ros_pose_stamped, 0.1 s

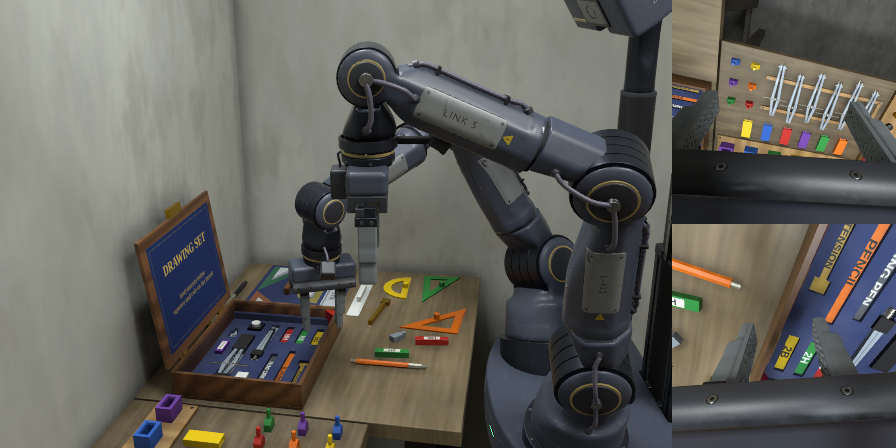R 473 -22 81, 2 -7 -100, 96 30 0, 48. L 375 322 345, 0 0 -100, 0 100 0, 110. Base. Camera 341 1212 695, 8 -94 -33, -100 -8 -3
right_pose: {position: {x: 0.4733, y: -0.0223, z: 0.0815}, orientation: {x: 0.593, y: 0.804, z: -0.021, w: 0.030}}
right_gripper: {position: 0.0479}
left_pose: {position: {x: 0.3748, y: 0.3219, z: 0.3445}, orientation: {x: 0.000, y: -1.000, z: 0.001, w: 0.001}}
left_gripper: {position: 0.1100}
base: {forward: 0.0000, left: 0.0000, turn_left: 0.000}

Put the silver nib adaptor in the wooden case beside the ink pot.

right_pose: {position: {x: 0.4329, y: -0.0481, z: 0.0818}, orientation: {x: 0.534, y: 0.842, z: -0.040, w: 0.059}}
left_pose: {position: {x: 0.3748, y: 0.3221, z: 0.3445}, orientation: {x: 0.000, y: -1.000, z: 0.000, w: 0.001}}
base: {forward: -0.0001, left: 0.0001, turn_left: 0.000}
